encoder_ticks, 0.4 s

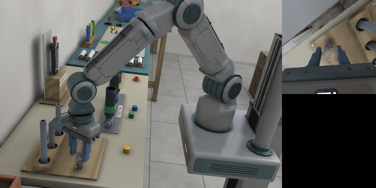R joints -37 38 -8 97 7 46 -34, 522 277 888, -1 0 -100, 86 -51 0, 40. Torso joints 504. Camera 389 1003 1469, -3 -90 -44, -99 -2 12
1630,2483,1955,3147,2131,2570,1656,40,504

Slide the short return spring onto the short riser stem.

1630,2483,1955,3146,2130,2572,1657,19,504
